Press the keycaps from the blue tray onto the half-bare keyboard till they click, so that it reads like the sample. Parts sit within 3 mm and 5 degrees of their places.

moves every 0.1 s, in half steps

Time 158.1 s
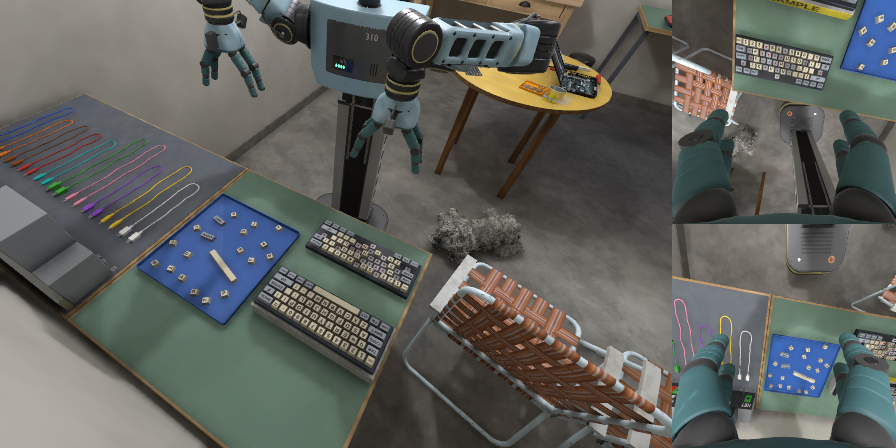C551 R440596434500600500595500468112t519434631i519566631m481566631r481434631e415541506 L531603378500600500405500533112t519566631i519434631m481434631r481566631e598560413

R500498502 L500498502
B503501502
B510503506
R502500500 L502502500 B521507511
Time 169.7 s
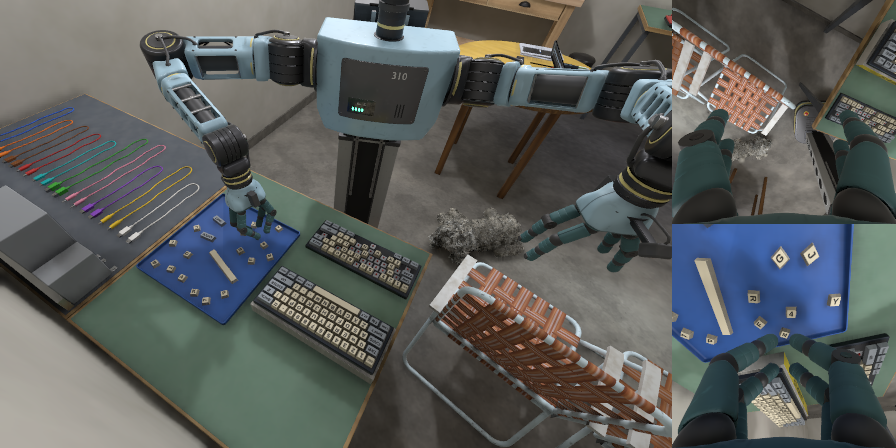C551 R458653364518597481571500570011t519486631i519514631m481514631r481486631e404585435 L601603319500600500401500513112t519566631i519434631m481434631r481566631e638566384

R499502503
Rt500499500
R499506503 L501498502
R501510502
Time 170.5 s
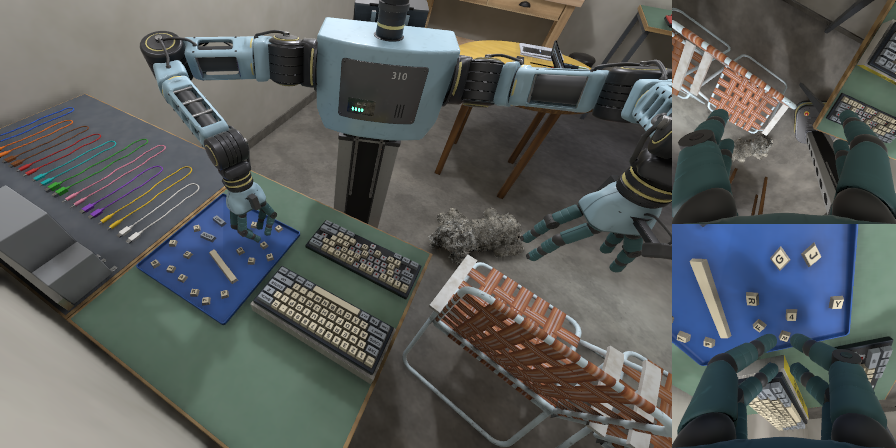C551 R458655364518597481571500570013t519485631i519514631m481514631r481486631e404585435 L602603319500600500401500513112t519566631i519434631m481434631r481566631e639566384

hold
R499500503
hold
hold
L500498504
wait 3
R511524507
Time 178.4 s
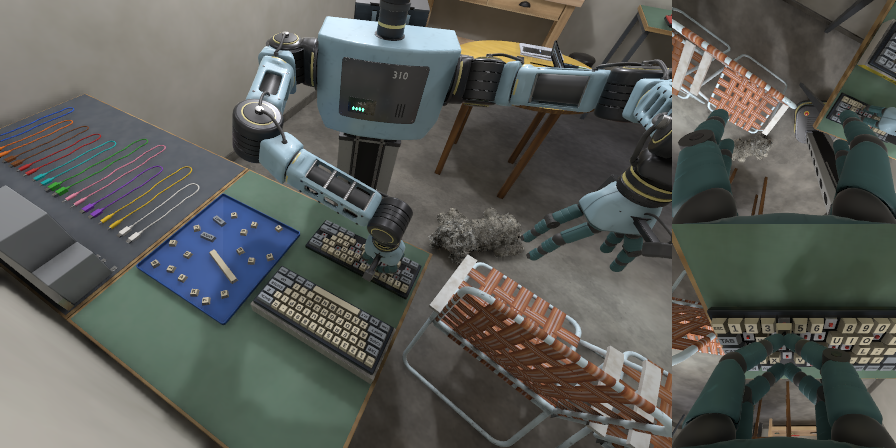C551 R536663350512597523413500548000t519493631i519507631m481506631r481494631e465591375 L602603319500600500401500513112t519566631i519434631m481434631r481566631e639566384

R498514501
R498514501
R499516503
R499518503
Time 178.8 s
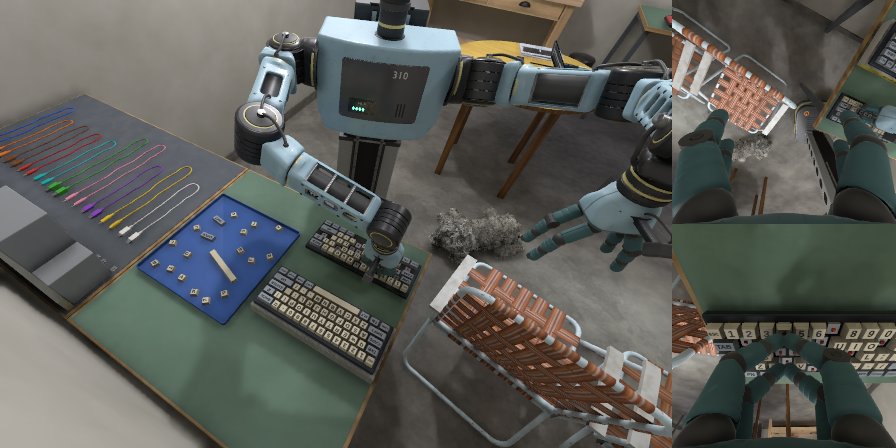C551 R536665350512597523412500548000t519494631i519507631m481506631r481494631e466592375 L602603319500600500401500513112t519566631i519434631m481434631r481566631e639566384

R498522504t500508496i500487494m500488494r500512494
R498522504t500510496i500485493m500486493r500514493
R499518503t500511494i500482491m500484491r500516491
R499506503t500513494i500480490m500482490r500518490
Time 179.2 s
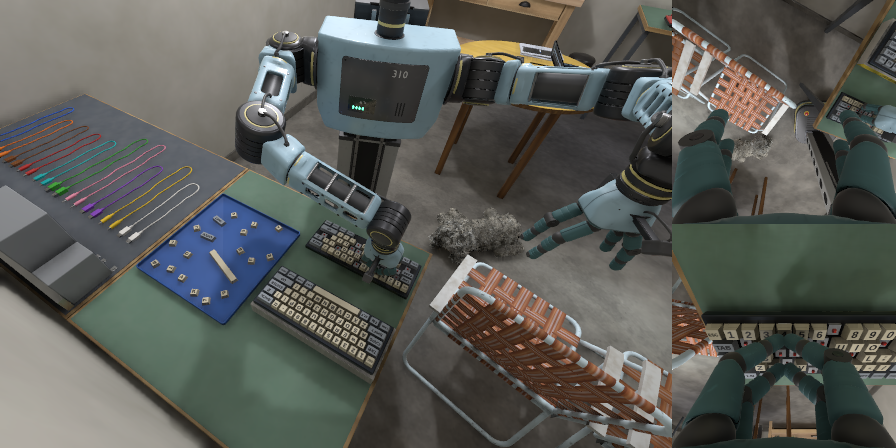C551 R536666350512597522413500549000t518494631i519507631m481506631r481495631e466592375 L602602320500600500401500513112t519566631i519434631m481434631r481566631e639566384

R497494502t500514493i500478488m500479488r500520488
R497484502t500516492i500476487m500478487r500522487
R497476502
R498476504i500476486
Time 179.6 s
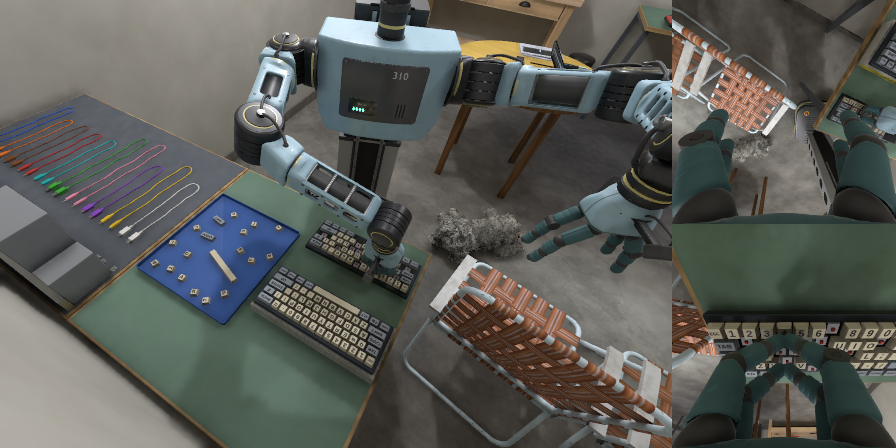C551 R536664349512597523413500548000t518496630i519506631m481505630r481495630e465591375 L602603319500600501401500513112t519566631i519434631m481434631r481566631e639566384

Rm500478487
hold
hold
hold
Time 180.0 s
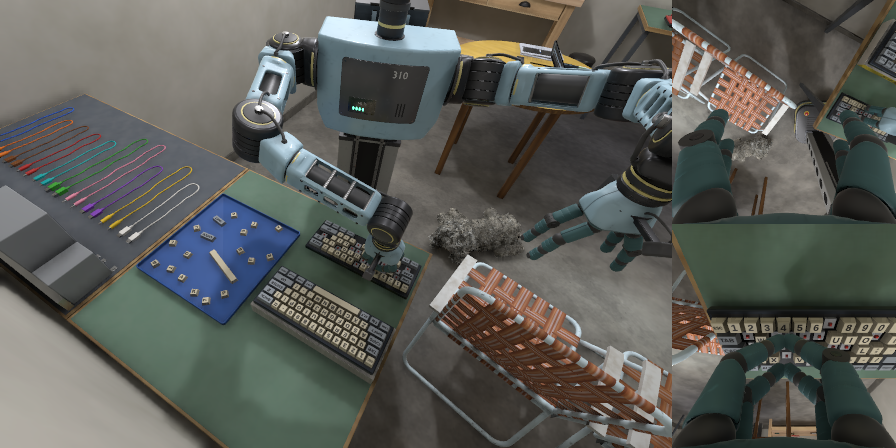C551 R536663350512597523413500548000t518496630i519506631m481505630r481495630e465591375 L602603319500600500401500513112t519566631i519434631m481434631r481566631e639566384

R493484500500510500500t500513493
R480466498500524500500t500508495i500484491m500485491r500515491
R449452489500546500500t500497499i500499497m500499497r500501497
R415448480500566500500t500490501i500509500m500509500r500491500
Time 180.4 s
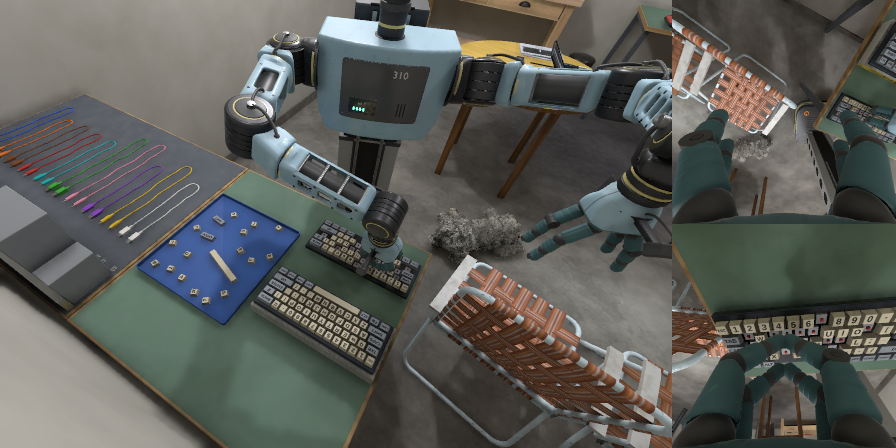C551 R533658349515597521420500560000t518494630i519506630m481506630r481494630e460588376 L602603319500600500401500513112t519566631i519434631m481434631r481566631e639566384

R382452472500584500500t500490501i500510501m500510501r500489501e384460536 Le496500498
R361458466500594500500r500491502
R348468462500600500500r500495501
R342476461502600499500
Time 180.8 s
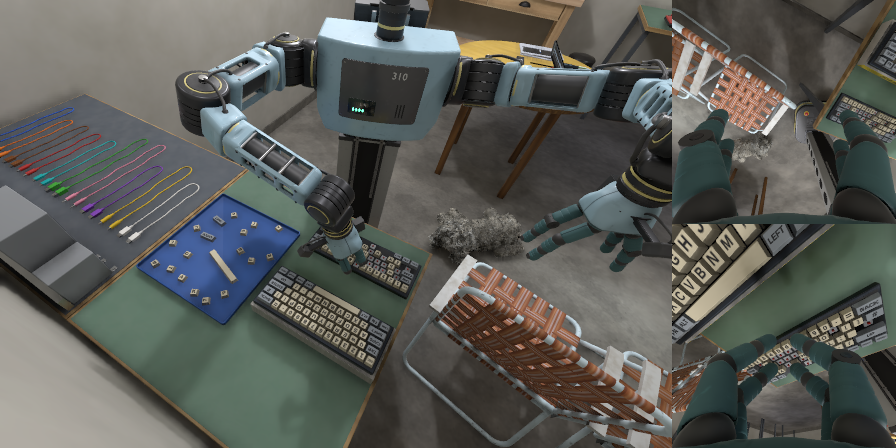C551 R510650342524597509463501593014t518485631i519515631m481515631r481485631e438581384 L602603319500600500401500513112t519566631i519434631m481434631r481566631e639566384

R339486460502602499500
R337496460501602502500
R334502459501602502500t500501500i500499500m500499500r500501500
R332508460501602502500e444496565
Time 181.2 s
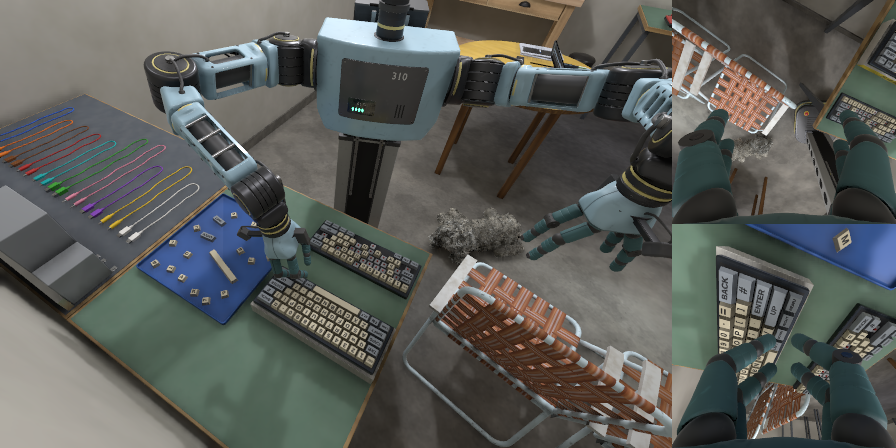C551 R482649335525596494525500597015t518484631i519515631m481515631r481484631e421580398 L602603319500600500401500513112t519566631i519434631m481434631r481566631e639566384

R332516460500602500500
R330524461501602502500
R333536465501602502500
R339546468499598503500
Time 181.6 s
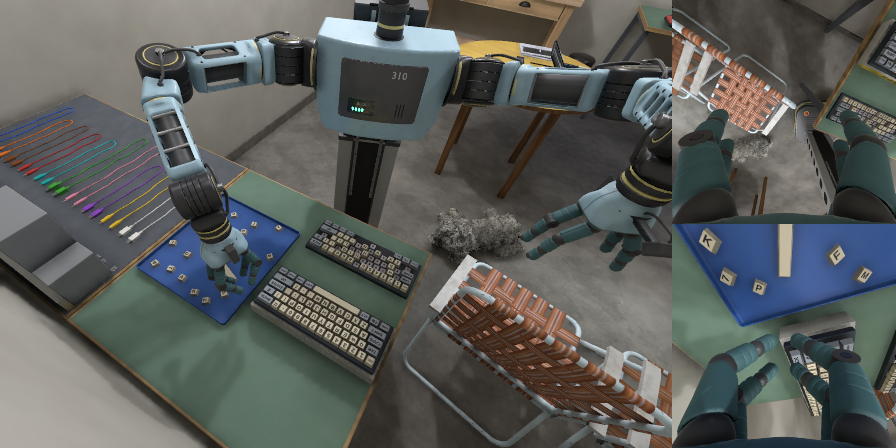C551 R452653327518597481577499564013t518485631i519514631m481514631r481485631e414581407 L602603319500600500401500513112t519566631i519434631m481434631r481566631e639566384

R372550475499584503500
R410548483499564503500
R450538491499540503500
R476528496499522503500
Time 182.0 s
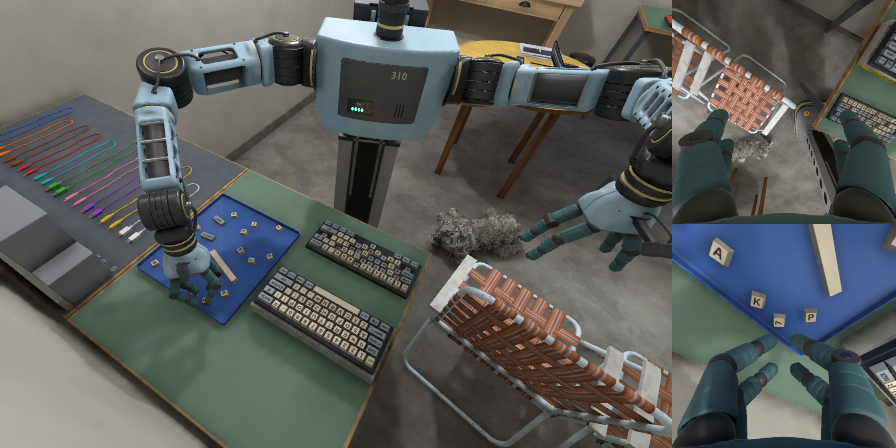C551 R433661323508597475597499526013t518485631i519514631m481514631r481485631e413584408 L602603319500600500401500513112t519566631i519434631m481434631r481566631e639566384

R493520497
R501516494
R504514495
R502510496
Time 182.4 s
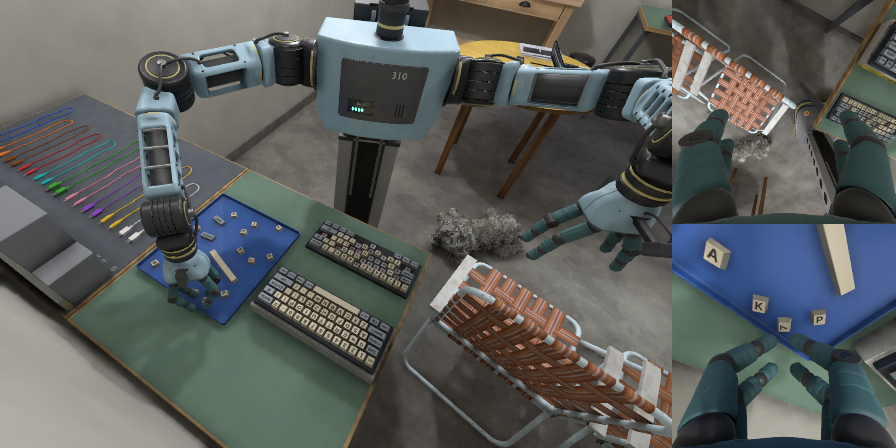C551 R432665322506597475598500522013t518485631i519514631m481514631r481485631e414585407 L602603319500600500401500513112t519566631i519434631m481434631r481566631e639566384

hold
hold
R501500502
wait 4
R502498503
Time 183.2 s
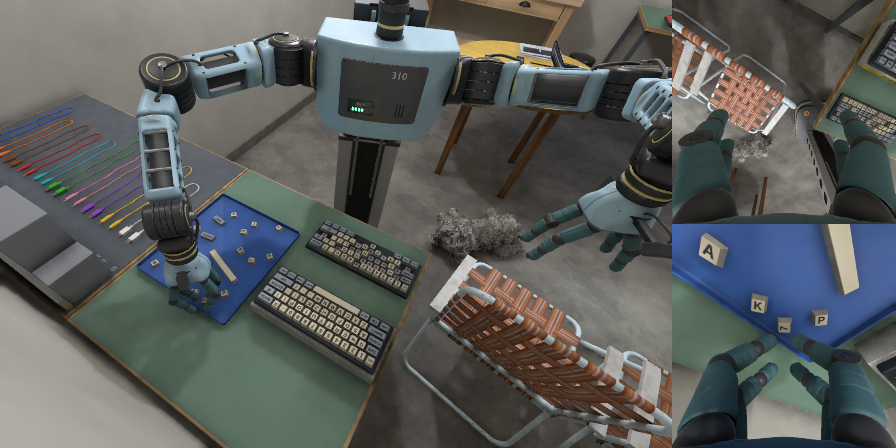C551 R432666322506597475598500522013t518485631i519514631m481514631r481485631e415586406 L602603319500600500401500513112t519566631i519434631m481434631r481566631e639566384

hold
hold
R501498502
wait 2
R500508500500504500500e505498490
R500518500500508500500
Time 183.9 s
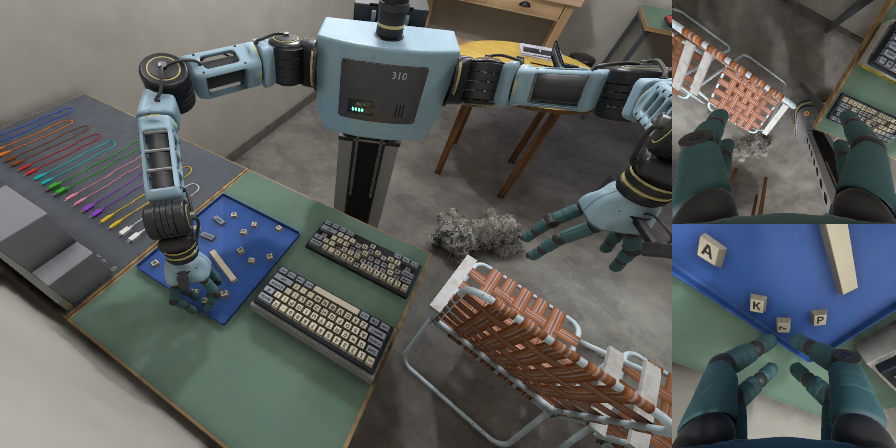C551 R432666322505597475598500521013t518485631i519514631m481514631r481485631e415586406 L602603319500600500401500513112t519566631i519434631m481434631r481566631e639566384

R500518500
R499514503t500504500i500495500m500496500r500505500
R499508503
R499504503t500504500i500495500m500495500r500505500
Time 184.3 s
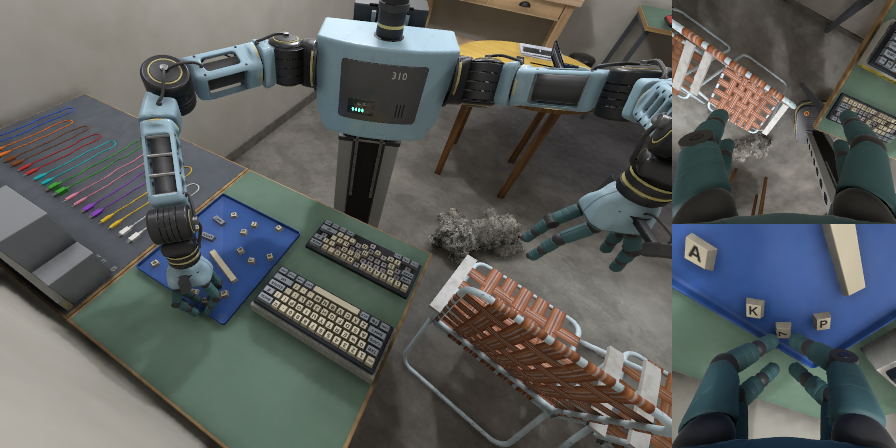C551 R432669321505597475598500519007t518488631i519511631m481512631r481488631e416586405 L602603319500600500401500513112t519566631i519434631m481434631r481566631e639566384

Rt500504500i500495500m500495500r500505500
Rt500504500i500495500m500495500r500505500
Rt500504500i500495500m500495500r500505500
Rt500504500m500496500r500504500
